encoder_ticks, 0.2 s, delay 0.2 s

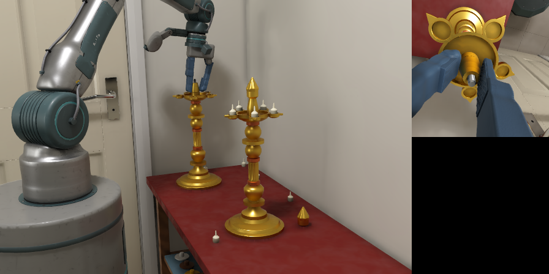R joints -36 33 74 6 78 -48, 505 372 325, -15 2 -99, -98 13 15, 27. Torso joints 127. Base. Camera -44 -1100 520, 36 90 -22, 92 -38 -3
1641,2429,2893,2114,2939,1502,27,127,0,0,2048

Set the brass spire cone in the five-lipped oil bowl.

1640,2431,2897,2114,2935,1502,42,127,0,0,2048
